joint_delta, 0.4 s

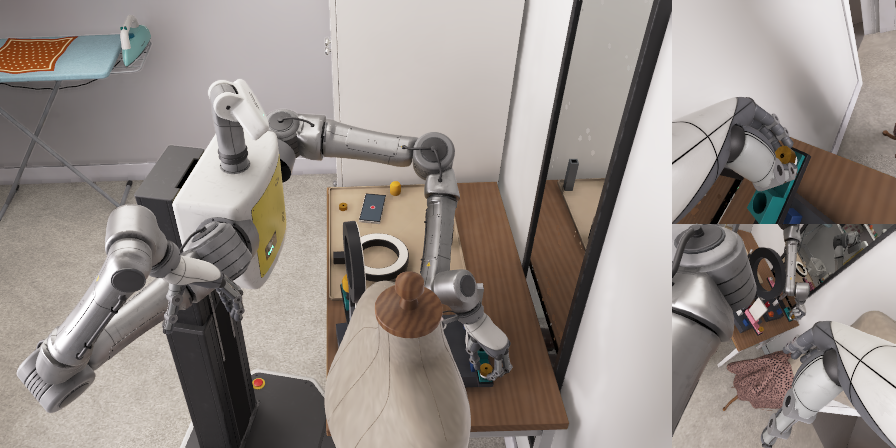R joints 125 147 -66 126 -46 113 158, 129 -427 571, -3 -22 -97, 76 63 -17, 104, tips 9 -10 133, 25 112 135, 7 113 135, -11 113 131. L joints 88 21 -105 91 44 -49 91, 660 -117 151, -2 1 -100, -92 40 3, 22, tips 16 -35 134, 26 -72 135, 7 -74 135, -11 -44 67. Torso joints 797. Base. Camera 588 -1190 1515, -19 73 -65, 98 22 -4

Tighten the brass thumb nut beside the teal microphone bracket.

R503500498498498503498500t500500500i500500500m500500500r500500500 L614487328450755904076485t501488497i500502499m500506498r500499495 B500500500
